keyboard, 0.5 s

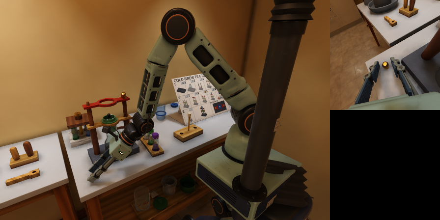R -281 507 553, -70 68 -20, -27 1 96, 41. Base. Camera 1278, 0 40 92, 100 1 0

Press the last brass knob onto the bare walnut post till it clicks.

> a1 f2 s1 x40
